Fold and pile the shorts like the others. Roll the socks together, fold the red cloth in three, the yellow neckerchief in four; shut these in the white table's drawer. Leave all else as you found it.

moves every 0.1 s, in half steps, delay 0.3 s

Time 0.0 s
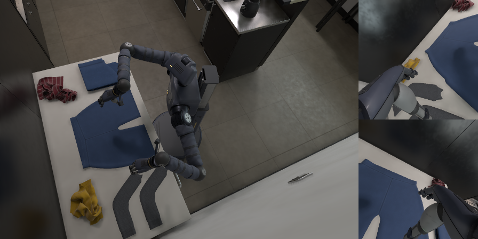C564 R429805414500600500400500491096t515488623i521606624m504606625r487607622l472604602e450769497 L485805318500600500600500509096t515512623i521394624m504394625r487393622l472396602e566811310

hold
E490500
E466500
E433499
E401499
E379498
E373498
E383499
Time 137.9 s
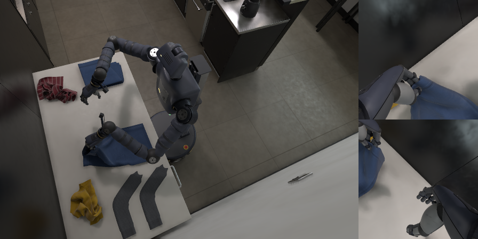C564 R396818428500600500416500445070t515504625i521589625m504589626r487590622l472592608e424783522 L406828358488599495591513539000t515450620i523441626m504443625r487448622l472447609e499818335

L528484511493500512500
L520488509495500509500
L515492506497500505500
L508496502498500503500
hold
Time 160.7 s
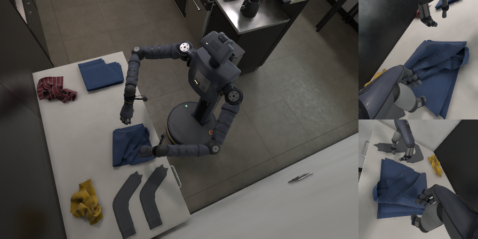C564 R457836405500600500476500403033t516526623i521573625m504576625r487575622l473578609e466789508 L487844348500600500597500477028t515474624i521432625m504430625r487430622l473428609e589801348

R511532483500524500500t500501501i500496500m500496501r500495500l500495500 L489522501500494500500t500501500i500502500m500502500r500503500l500502500
R513538480500524500500 L489524501500494500500t501496499
R513540480500524500500t499493502i500501501m500496500r500496500l500496500 L490526500500494500500t500501501i500501500m500502500r500502500l500502500
R512536481500520500500t500501500i500499500m500499500 L492524501500494500500t500496499i500503499
R511528483500518500500t501511498i500494499m500497499r500498500l500497500 L496522502500494500500t500502501i500501500m500502500r500501500
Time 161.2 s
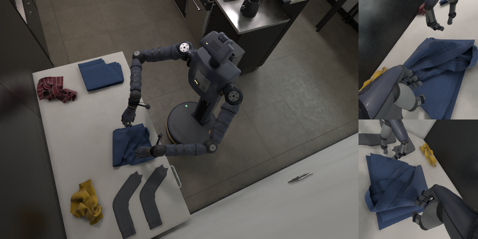C564 R459844401500600500454500411020t515533623i521565625m504570625r487569622l472571609e467794504 L483849348500600500598500482021t515470624i521435625m504433625r487433622l473431609e586803350

R507522488500514500500t500502500i500499500m500499500 L500516500t500496499i500503499
R506516492500508500500t501509498i500494499m500496499r500499500e503504487 L500510500t500503501i500498501m499500500
R504508495t499495501i500501500m500497500 L500504500500498500500t500502501i500499501m499500500
Rm500498500 Lm500500501
Ri500503501 L500500500t500501500m501500500
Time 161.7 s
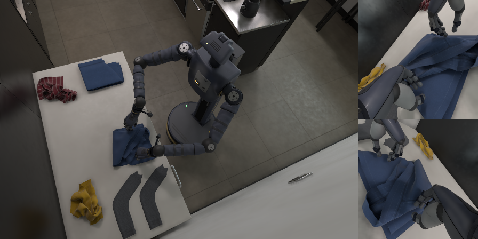C564 R462852397501600500440500420016t515534624i521563625m504567625r488565622l472567609e469800497 L482855348500600500599500486017t515468624i521437625m504436625r487435622l473433609e584805352

hold
Rt500499500
R499502502 L498502499
R496508502 L497506498
R495514504 L498510496
R493518502 L498512493
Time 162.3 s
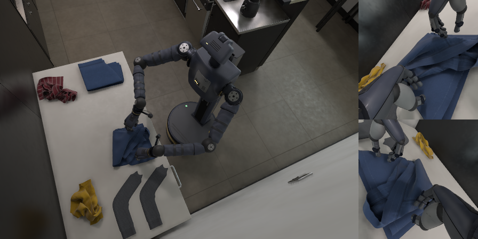C564 R462853396500600500439500420020t515530624i521564626m504564625r488565622l472567609e469800497 L482855348500600500599500487020t515471624i521435626m504435625r487435622l473433609e584805352

R492522504 L496516492
R492524504 L493518492
R492524504 L496518492
R492520504 L496514492
R496514502 L496510495
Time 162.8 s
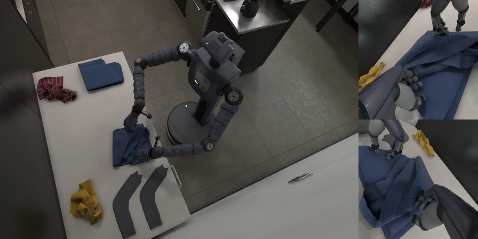C564 R461857397501600500439500420020t515530624i521564626m504564625r488565622l472567609e470802497 L481858347500600500599500487020t515471624i521435626m504435625r487435622l473433609e583806353

R496510502 L498506496
L500504497
R499504502502502501500
Li500500499m499500500
hold
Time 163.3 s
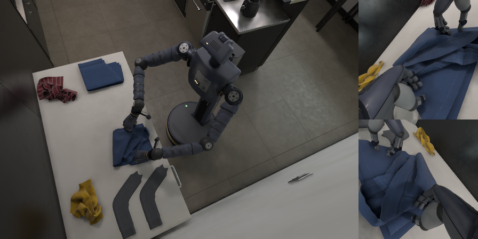C564 R459861398500600500440500420020t515530624i521564625m504564625r488565622l472567609e471803498 L480861345500600500599500487020t515471624i521436626m504436625r487435622l473433609e581807355

hold
R503504502 L504504501
R508504503 L508502503
R512504507 L514502505
R518504509i500500499 L518504506t500499500i500499500r500503500l500503500e521500489
R524504511 L524502508t500495499i500501500m501501500r500505500l500505500
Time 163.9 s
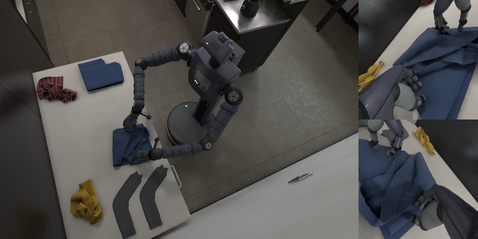C564 R459861398500600500439500421020t515530624i521564626m504564625r488565622l472567609e471803498 L480861345500600500599500487020t515471624i521436625m504436625r487435622l473433609e581807354

R527504511 L527502511t501490497i500504499m501503499
R529502512 L529504512t501489497i500505499
R529502512t500501500i500501500r500498500l500498500 L529502512t501493498l500501500
R530504513t501506499i500498500m500499500r500496500l500496500 L527500511t500499500r500501500l500501500
R529502512t501511497i500495499m500498499 L527500511t500503501i499500500
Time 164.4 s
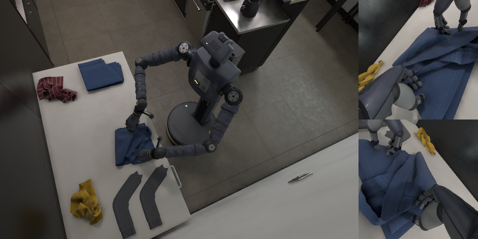C564 R464861400500600500439500421020t515530624i521566625m504564625r488565622l472567609e471804499 L485861347500600500599500487015t515466623i521436625m504436625r487439622l473437609e587808352

R529502512t501512496i500493498m500497499 L526502512t499504502i500499501r500501500l500501500
R529504512t501507498i500495499r500498500l500499500e500500507 L529502512t500504502m500500501r500501500l500501500
R529502512t500500501i500499500m500499500 L529500512t500504501r500501500
R529500512t499488504i500503502m500503502r500504500l500504500 L529502512m500501500r500502500l500502500
R529502512t499488503m500503501 L527502511
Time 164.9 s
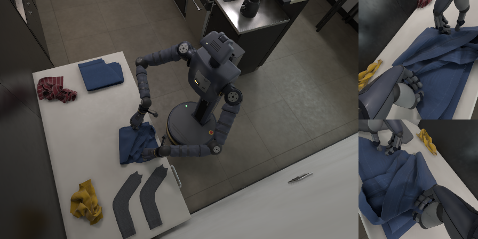C564 R471861403500600500439500421009t516539622i521563624m504562624r488561622l472563609e472806502 L492861350500600500599500487009t516462622i521438624m504438624r487440622l473438609e595809349

R529502512i500503502 L527502511m500501500
R529504512m500501500 L527502511t500501501
R527504511 L527502511
R524504511i500498499 L525502510t500501501
R521506509i500497499 L521502509
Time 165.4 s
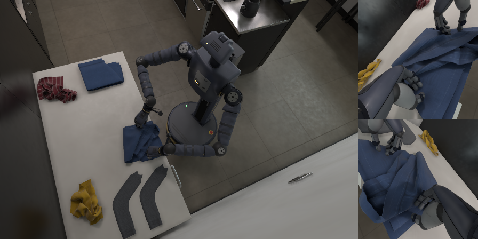C564 R479861406499600500439500421020t515530624i521566626m504564625r488564622l472567609e472807504 L500861354500600500599500487013t516465623i521438625m504438625r487443622l473441609e604810347

R515506507i500497499 L515502507r500501500
R512504504i500497499 L509502505m500501500l500501500
hold
hold
hold
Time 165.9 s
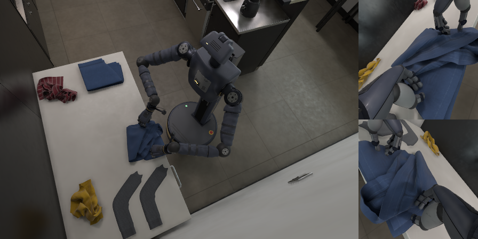C564 R484861408499600500439499421021t515529624i521566626m504564625r488565622l472567609e473808505 L506861356500600500599500487013t516466624i521438625m504438625r487443622l473441609e609810347

Ri501498499 L500502500
hold
hold
Ri500498500
hold
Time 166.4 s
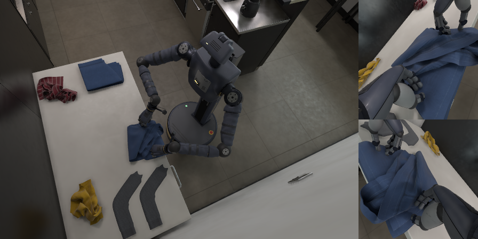C564 R485861408500600500439500421020t515529624i521565625m504564625r488565622l472567609e473808505 L506861356500600500599500487012t515466624i521438625m504439625r487444622l473442609e609810347

hold
R508502503 L506502502
R514502505 L512502504
R515504507i499499500 L516502505
R514504505 L514502505
L508502503
R503504502
